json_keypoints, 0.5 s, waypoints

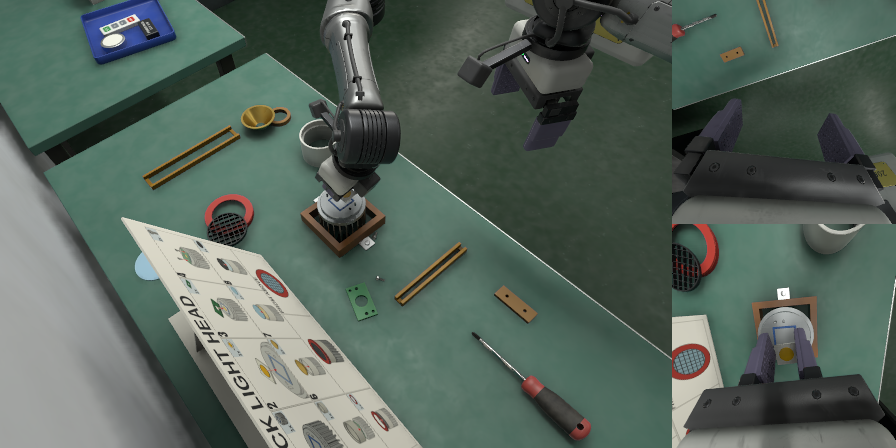R 622 -49 934, 1 -40 -92, -100 -8 2, 27. L 457 143 1115, 2 -6 -100, -47 -88 4, 94. Base. Camera 917 358 1537, -32 -47 -82, -76 64 -7
{"right": {"points": [620.5, -0.3, 1044.1, 645.2, -46.7, 933.8, 598.8, -50.3, 934.7]}, "left": {"points": [455.2, 150.4, 1235.1, 430.5, 93.1, 1117.8, 484.2, 193.5, 1112.8]}, "base": [0.0, 0.0, 0.000]}

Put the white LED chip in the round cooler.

{"right": {"points": [621.2, 0.1, 1044.0, 643.9, -47.2, 933.9, 600.5, -48.2, 934.0]}, "left": {"points": [455.2, 150.7, 1235.1, 430.6, 93.5, 1117.8, 484.3, 193.9, 1112.9]}}
